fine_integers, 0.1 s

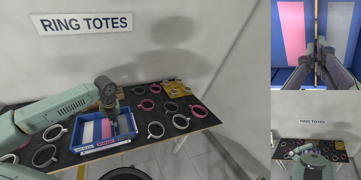R 567 25 59, 0 0 -100, 3 -100 0, 2. Base. Head -13 40. Camera 239 -19 547, 75 -17 -64, -22 -97 0
56732,2478,5929,-31383,-467,-16,210,0,0,0,-2262,6994

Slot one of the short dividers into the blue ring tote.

56733,2475,5929,-31388,-470,-47,2210,7,3,0,-2262,6994
